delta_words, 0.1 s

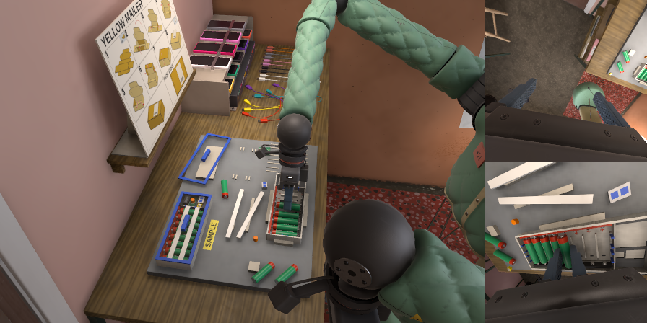R 109 813 736, -5 96 -29, 17 29 94, 17. L 120 540 246, 0 100 0, 4 0 100, 110. Camera 865, -1 67 74, 100 2 0

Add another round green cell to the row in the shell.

R down 6 close 3 L right 0
